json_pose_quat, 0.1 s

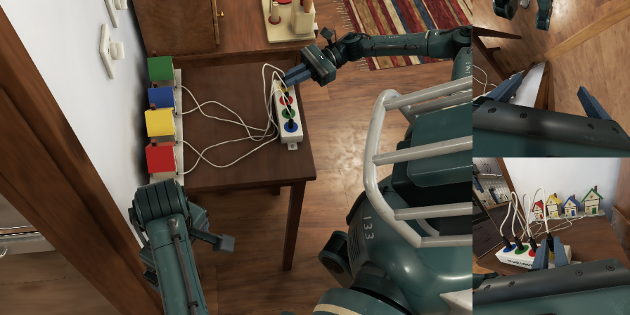R 477 -341 818, 51 86 -8, 86 -51 1, 12. L 369 254 1006, 0 0 -100, 0 100 0, 110. Base. Camera 117 426 1769, 31 -44 -84, -85 -52 -4
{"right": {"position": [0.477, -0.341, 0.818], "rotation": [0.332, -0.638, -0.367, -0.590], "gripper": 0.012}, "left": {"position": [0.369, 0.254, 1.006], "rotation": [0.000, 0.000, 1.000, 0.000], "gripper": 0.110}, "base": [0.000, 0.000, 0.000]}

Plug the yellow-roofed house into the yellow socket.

{"right": {"position": [0.477, -0.342, 0.811], "rotation": [0.331, -0.639, -0.367, -0.589], "gripper": 0.000}, "left": {"position": [0.369, 0.253, 1.006]}}
